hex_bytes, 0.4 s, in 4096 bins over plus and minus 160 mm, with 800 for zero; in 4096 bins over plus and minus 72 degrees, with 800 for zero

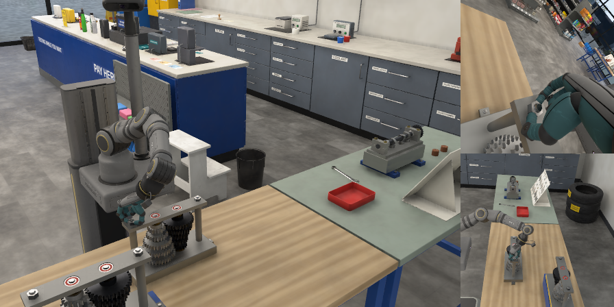R -290 731 1107, 0 100 0, -94 0 34, 9, tips 15 24 91, 15 53 91, 6 38 53. Base. Camera 1733, 0 41 91, 100 0 0

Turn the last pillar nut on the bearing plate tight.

8048057F88057FB5A3CBE7F67D38027F283E8028007F9814800800800
